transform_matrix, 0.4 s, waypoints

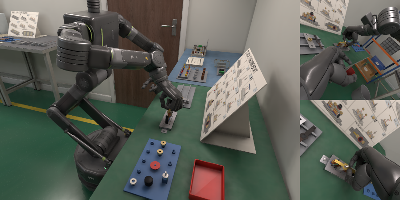R 511 -288 45, -9 -19 -98, 99 -9 -7, 0, tips 18 35 106, 19 54 107, 6 44 68, -10 41 61, -21 40 55. L 368 -153 69, -42 -88 -21, -90 43 0, 19, tips 15 -23 125, 15 -71 125, 6 -44 74, -10 -40 66, -21 -39 60. Base. Camera 628 -962 491, -25 83 -50, 95 30 1
right matrix: 0.078 0.993 -0.086 0.511 0.978 -0.093 -0.186 -0.288 -0.192 -0.069 -0.979 0.045; gripper: 0.000; thumb: 0.018 0.035 0.106; index: 0.019 0.054 0.107; middle: 0.006 0.044 0.068; ring: -0.010 0.041 0.061; little: -0.021 0.040 0.055
left matrix: -0.087 -0.901 -0.425 0.368 -0.189 0.433 -0.881 -0.153 0.978 0.004 -0.208 0.069; gripper: 0.019; thumb: 0.015 -0.023 0.125; index: 0.015 -0.071 0.125; middle: 0.006 -0.044 0.074; ring: -0.010 -0.040 0.066; little: -0.021 -0.039 0.060
base: 0.000 0.000 0.000

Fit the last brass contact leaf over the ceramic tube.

right matrix: 0.078 0.993 -0.087 0.511 0.978 -0.093 -0.186 -0.291 -0.193 -0.071 -0.979 0.043; thumb: 0.017 0.037 0.105; index: 0.020 0.052 0.106
left gripper: 0.020; index: 0.014 -0.071 0.125; middle: 0.006 -0.044 0.075; ring: -0.010 -0.041 0.066
